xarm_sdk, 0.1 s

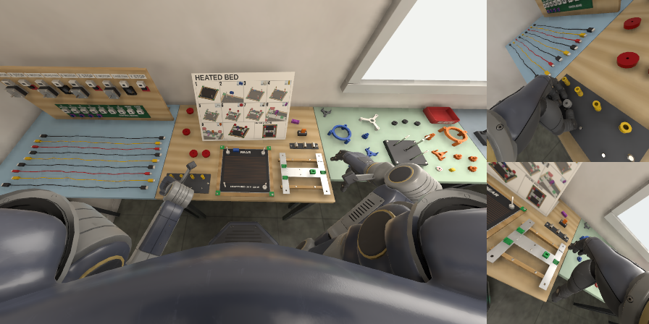R 322 -341 151, 0 0 -100, 100 0 0, 96, tips 15 -12 123, 21 106 124, 4 106 125, -13 107 122, -28 104 102. L 326 276 1, 18 -8 -98, -41 -91 0, 14, tips 17 -26 106, 18 -67 107, 6 -43 74, -10 -40 66, -22 -39 60. Base. Head 0 63. Camera 94 -1 685, 46 0 -89, 0 -100 0
right.set_servo_cartesian([322.2, -341.5, 151.2, -179.9, 0.0, 90.1])
right.set_gripper_position(850)
right.move_thumb(14.9, -12.0, 123.1)
right.move_index(21.1, 105.6, 124.2)
right.move_middle(3.9, 106.3, 125.3)
right.move_ring(-12.5, 106.7, 121.6)
right.move_little(-28.1, 104.4, 102.2)
left.set_servo_cartesian([326.1, 275.9, 1.2, -179.9, -11.5, -24.1])
left.set_gripper_position(125)
left.move_thumb(17.0, -26.2, 105.7)
left.move_index(17.5, -67.3, 107.4)
left.move_middle(6.2, -43.2, 74.0)
left.move_ring(-9.6, -40.4, 65.9)
left.move_little(-21.5, -39.4, 59.7)
base.move(0.0, 0.0, 0.0)
head.move(-0.1, 62.9)

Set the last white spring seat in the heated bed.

right.set_servo_cartesian([322.4, -341.2, 151.2, -179.8, 0.0, 90.1])
left.set_servo_cartesian([325.7, 276.1, -0.7, -180.0, -11.4, -24.0])
left.set_gripper_position(70)
left.move_thumb(16.9, -30.1, 106.7)
left.move_index(17.5, -62.4, 108.5)
left.move_middle(6.2, -43.2, 74.1)
left.move_ring(-9.6, -41.1, 65.7)
left.move_little(-21.4, -39.4, 59.8)
head.move(0.0, 62.8)
